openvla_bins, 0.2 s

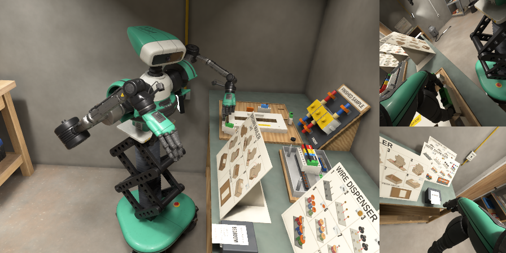R -80 73 919, -3 87 49, 83 29 -47, 96, tips 15 -12 123, 21 106 124, 4 106 125, -13 107 122, -28 104 102. L 208 -63 1660, -2 88 48, 20 -47 86, 38, tips 15 -11 125, 15 -83 126, 7 -44 74, -10 -40 66, -21 -39 60. Base. Camera 826, 3 -87 -49

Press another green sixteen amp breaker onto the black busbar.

128 128 128 128 128 128 255 128 128 128 128 128 128 128 128 128 128 128 128 128 128 128 128 128 128 128 128 128 98 129 127 128 128 129 128 128 128 128 128 128 128 128 128 128 128 128 128
